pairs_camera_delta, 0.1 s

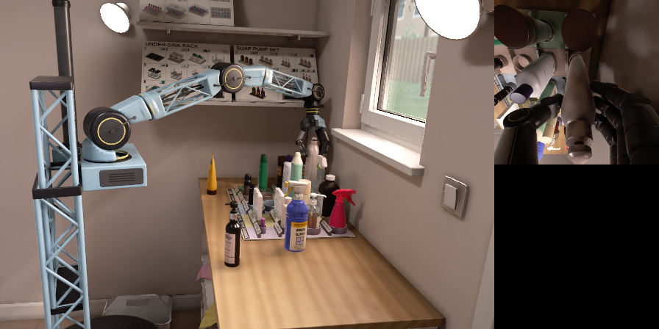R 302 -53 1869, 0 100 5, 99 -1 16, 45, tips 0 -33 176, 30 30 178, 0 35 178, -30 27 177. Camera 644, 4 -97 -25

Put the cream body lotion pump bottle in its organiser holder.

position x=-1 y=+8 z=+1 rotation rx=+0.2 ry=+0.0 rz=-0.3 grip=-15 thumb thumb_x=+0 thumb_y=+21 thumb_z=-7 index index_x=+0 index_y=-12 index_z=-3 middle middle_x=+0 middle_y=-17 middle_z=-4 ring ring_x=+0 ring_y=-7 ring_z=-2
